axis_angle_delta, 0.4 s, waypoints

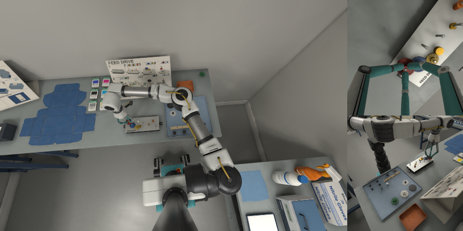R 460 265 864, 0 0 -100, -100 -8 0, 9, tips 0 -9 199, 10 6 199, -10 6 199. Base. Camera 107 -8 1790, 36 -4 -93, -12 -99 0

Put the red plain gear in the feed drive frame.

position: 0.0 0.1 -1.0; gripper: 0.0; thumb: 0.1 0.9 -0.3; index: -1.6 -0.9 -0.7; middle: 1.3 -0.7 -0.6
base: 0.0 0.0 0.0
